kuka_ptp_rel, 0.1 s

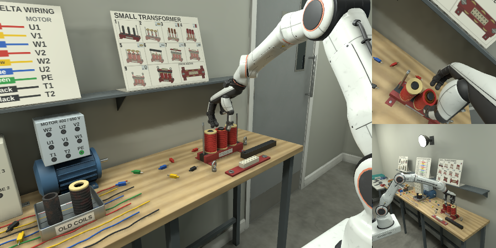R joints 19 29 83 15 43 -55, 759 -157 996, 0 -1 -100, 99 14 0, 62, tips 22 24 177, 34 108 178, 9 107 178, -15 60 82, -32 59 75. Torso joints 497. Camera -58 477 1300, 84 -47 -27, -49 -87 -4

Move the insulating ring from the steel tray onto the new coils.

PTP_REL {A1 -0.40, A2 -1.36, A3 -0.90, A4 -2.00, A5 2.26, A6 1.30}
GRIP(74.5)
SET_ring({ring_x 1.1, ring_y -2.6, ring_z 2.8})
SET_little({little_x 0.8, little_y -1.4, little_z 4.6})
